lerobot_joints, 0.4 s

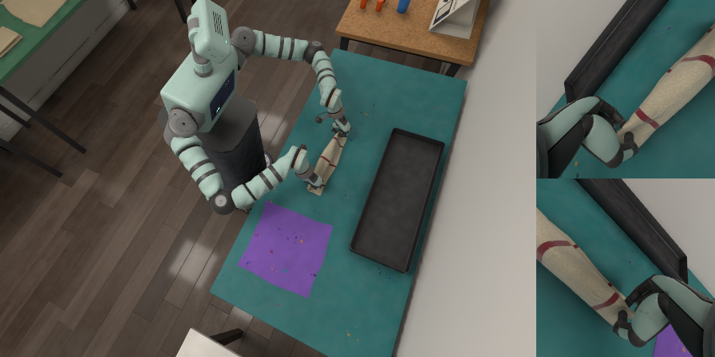R joints 76 49 -54 99 88 -105 96, 582 -141 40, -21 1 -98, 98 -5 -21, 0, tips 14 30 90, 16 43 91, 6 38 52. L joints 75 45 -51 95 86 -105 88, 592 121 39, -21 1 -98, -98 5 21, 0, tips 15 -30 91, 16 -42 91, 6 -38 53. Torso joints 156. Base. Camera 732 -574 1117, -27 33 -91, 89 45 -10
{"right_j1.pos": 75.9, "right_j2.pos": 49.5, "right_j3.pos": -53.7, "right_j4.pos": 98.7, "right_j5.pos": 88.0, "right_j6.pos": -105.0, "right_j7.pos": 96.1, "right_grip.pos": 0, "right_thumb_x.pos": 14.3, "right_thumb_y.pos": 30.2, "right_thumb_z.pos": 90.2, "right_index_x.pos": 16.1, "right_index_y.pos": 42.8, "right_index_z.pos": 91.1, "right_middle_x.pos": 5.7, "right_middle_y.pos": 37.7, "right_middle_z.pos": 52.5, "left_j1.pos": 75.4, "left_j2.pos": 45.0, "left_j3.pos": -51.2, "left_j4.pos": 94.9, "left_j5.pos": 86.3, "left_j6.pos": -104.6, "left_j7.pos": 88.5, "left_grip.pos": 0, "left_thumb_x.pos": 14.7, "left_thumb_y.pos": -30.4, "left_thumb_z.pos": 90.7, "left_index_x.pos": 16.3, "left_index_y.pos": -42.3, "left_index_z.pos": 91.2, "left_middle_x.pos": 5.6, "left_middle_y.pos": -38.0, "left_middle_z.pos": 52.8, "t1.pos": 156.4, "forward.pos": 0.0, "left.pos": 0.0, "turn_left.pos": 0.0}

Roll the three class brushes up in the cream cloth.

{"right_j1.pos": 76.9, "right_j2.pos": 44.3, "right_j3.pos": -53.4, "right_j4.pos": 85.1, "right_j5.pos": 87.8, "right_j6.pos": -101.5, "right_j7.pos": 86.3, "right_grip.pos": 0, "right_thumb_x.pos": 16.4, "right_thumb_y.pos": 42.4, "right_thumb_z.pos": 84.0, "right_index_x.pos": 18.8, "right_index_y.pos": 31.8, "right_index_z.pos": 83.8, "right_middle_x.pos": 5.7, "right_middle_y.pos": 37.3, "right_middle_z.pos": 52.8, "left_j1.pos": 77.4, "left_j2.pos": 39.3, "left_j3.pos": -51.1, "left_j4.pos": 80.4, "left_j5.pos": 86.1, "left_j6.pos": -101.2, "left_j7.pos": 78.9, "left_grip.pos": 0, "left_thumb_x.pos": 16.3, "left_thumb_y.pos": -43.0, "left_thumb_z.pos": 84.0, "left_index_x.pos": 18.1, "left_index_y.pos": -31.8, "left_index_z.pos": 84.6, "left_middle_x.pos": 5.6, "left_middle_y.pos": -38.0, "left_middle_z.pos": 52.7, "t1.pos": 156.3, "forward.pos": 0.0, "left.pos": 0.0, "turn_left.pos": 0.0}
